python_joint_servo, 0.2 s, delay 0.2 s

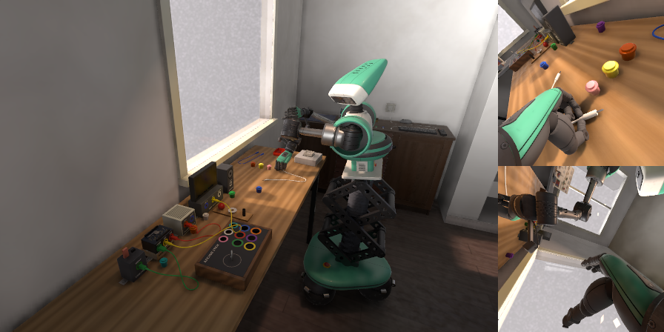R joints 14 56 7 113 140 -51 -134, 517 -213 295, 84 52 -14, -45 82 35, 96, tips 15 -12 123, 21 106 124, 4 106 125, -13 107 122, -28 104 102. L joints 101 -1 -118 86 77 -95 163, 467 -8 -5, 9 -4 -100, -29 -96 1, 0, tips 18 -36 106, 19 -54 107, 6 -43 74, -10 -41 66, -21 -39 60. Torso joints 209. Base. Camera -35 1515 746, 39 -82 -41, -90 -43 0
right.servo_j([0.252, 0.972, 0.120, 1.969, 2.435, -0.885, -2.337])
right.gripper.move(0.096)
right.move_thumb(0.015, -0.012, 0.123)
right.move_index(0.021, 0.106, 0.124)
right.move_middle(0.004, 0.106, 0.125)
right.move_ring(-0.013, 0.107, 0.122)
right.move_little(-0.028, 0.104, 0.102)
left.servo_j([1.771, -0.012, -2.062, 1.499, 1.344, -1.657, 2.853])
left.gripper.move(0.000)
left.move_thumb(0.018, -0.036, 0.106)
left.move_index(0.019, -0.054, 0.107)
left.move_middle(0.006, -0.043, 0.074)
left.move_ring(-0.010, -0.041, 0.066)
left.move_little(-0.021, -0.039, 0.060)
torso.move(0.209)
base.move(0.000, 0.000, 0.000)

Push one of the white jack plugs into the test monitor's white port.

right.servo_j([0.251, 0.973, 0.121, 1.971, 2.435, -0.884, -2.335])
left.servo_j([1.787, 0.000, -2.045, 1.521, 1.355, -1.672, 2.850])
left.move_thumb(0.019, -0.045, 0.102)
left.move_index(0.020, -0.046, 0.103)
left.move_middle(0.006, -0.044, 0.069)
left.move_ring(-0.010, -0.041, 0.061)
left.move_little(-0.021, -0.039, 0.057)
